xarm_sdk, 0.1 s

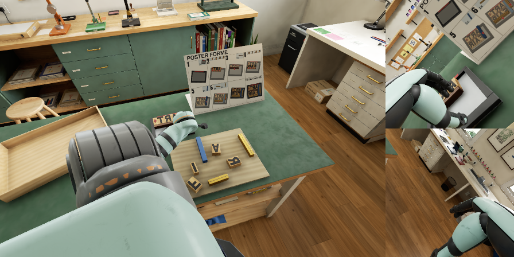R 413 -224 1061, 0 0 -100, 100 0 0, 81, tips 13 -10 103, 18 89 104, 3 90 105. L 269 614 869, 5 23 -97, -20 -95 -23, 43, tips 13 -12 105, 17 -67 105, 3 -67 106. Base. Head 61 46. Camera 49 71 1476, 31 61 -73, 88 -48 -3
right.set_servo_cartesian([413.3, -224.5, 1061.3, -179.9, 0.0, 90.0])
right.set_gripper_position(850)
right.move_thumb(12.6, -10.3, 103.3)
right.move_index(17.8, 89.0, 104.3)
right.move_middle(3.4, 89.6, 105.3)
left.set_servo_cartesian([269.2, 613.8, 868.7, -166.6, -0.1, -12.2])
left.set_gripper_position(448)
left.move_thumb(12.6, -11.9, 104.7)
left.move_index(17.4, -67.3, 105.2)
left.move_middle(3.0, -66.7, 105.7)
base.move(0.0, 0.0, 0.0)
head.move(61.3, 46.2)

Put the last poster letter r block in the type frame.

right.set_servo_cartesian([413.3, -224.4, 1061.3, -179.9, 0.0, 90.0])
left.set_servo_cartesian([292.2, 562.7, 867.9, -169.2, 0.2, -11.7])
left.set_gripper_position(452)
left.move_thumb(12.7, -11.6, 104.7)
left.move_index(17.4, -67.5, 105.3)
left.move_middle(3.0, -66.9, 105.8)
